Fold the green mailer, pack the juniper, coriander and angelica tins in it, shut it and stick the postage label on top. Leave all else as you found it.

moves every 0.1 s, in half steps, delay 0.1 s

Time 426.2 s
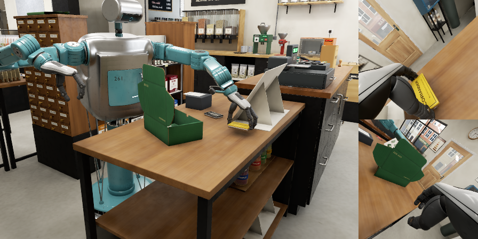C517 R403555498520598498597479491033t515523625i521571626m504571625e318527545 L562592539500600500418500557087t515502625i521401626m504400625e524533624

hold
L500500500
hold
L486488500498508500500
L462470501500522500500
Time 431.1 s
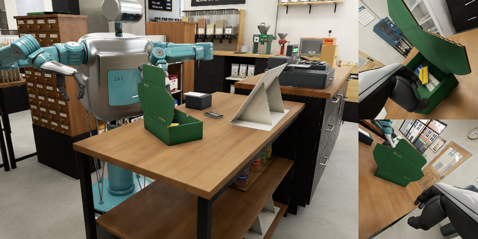C517 R403555498520598498597479490033t515523625i521571626m504571625e318527545 L478576568500600500458500591037t515479624i521427625m504427625e530524632

Lt500501500i500501500m500501500
Lt500496500i500504500m500503500
Lt499507502i500495501m500500501
L498502500
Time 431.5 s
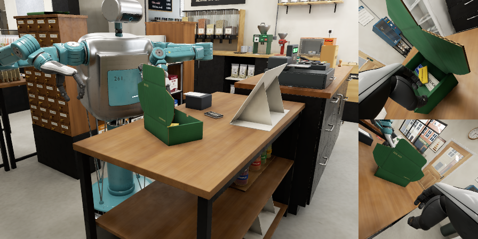C517 R403555498520598498597479491033t515523625i521571626m504571625e318527545 L478576568500600500459500591027t515473623i521433625m504429625e530524631

Lm500499500
Li500499500
hold
hold
L496520498498492500500i500501500m500501500
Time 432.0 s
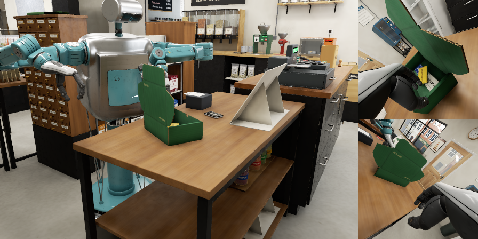C517 R403555498520598498597479491033t515523625i521571626m504571625e318527545 L478577568500600500459500591033t515477625i521429625m504429625e530524631

L492542496498484500500t500497500i500502500m500502500
L494554496t501496499i500501500m500501500
L498556498t501491498i500504499m500502499
L500552500t500496500i500504500m500504500
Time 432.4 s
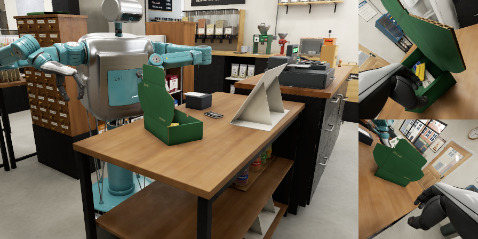C517 R403555498520598498597479490033t515523625i521571626m504571625e318527545 L477583568500600500452500588029t515475624i521431625m504431625e528529628

L500544502t500498501e496520498
L500532500t500499501i500503501m500504501
L500522500t500497500i500504500m500504500
Lt500495500i500505500m500505500
